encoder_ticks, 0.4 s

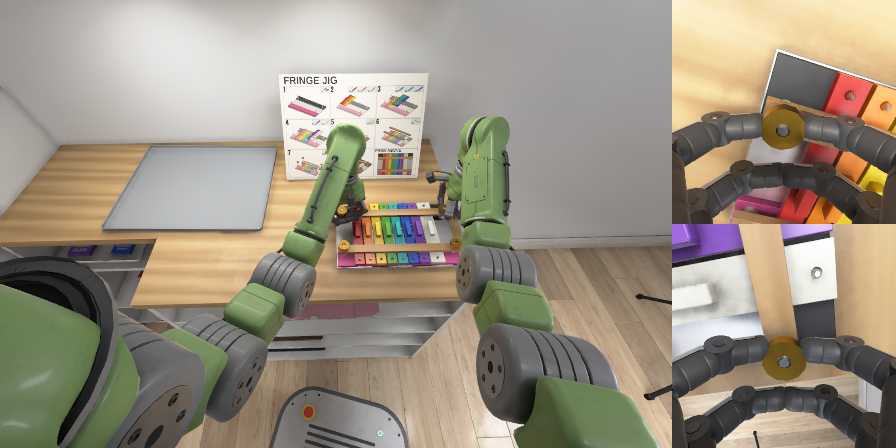R joints -3 49 5 52 129 136 125, 670 -166 34, -1 0 -100, 99 12 -1, 16, tips 20 -15 129, 18 17 130, -18 5 128, -18 -5 128. L joints -10 20 34 63 70 -159 -160, 580 111 34, -1 -1 -100, 51 -86 0, 19, tips 19 16 130, 18 -19 130, -18 -6 128, -18 5 128. Torso joints 624. Base. Camera 107 20 662, 57 14 -81, 24 -97 0
2014,2611,2107,2641,3513,3597,3468,16,20,-15,129,18,17,130,-18,5,128,-18,-5,128,1936,2280,2431,2760,2842,242,231,19,19,16,130,18,-19,130,-18,-6,128,-18,5,128,624,0,0,2048

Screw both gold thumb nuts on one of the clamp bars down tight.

2019,2614,2107,2638,3514,3597,3468,2,18,3,116,22,-11,112,-18,-17,109,-18,17,109,1930,2272,2458,2731,2807,274,363,22,19,19,130,18,-19,131,-18,-13,129,-18,13,129,624,0,0,2048
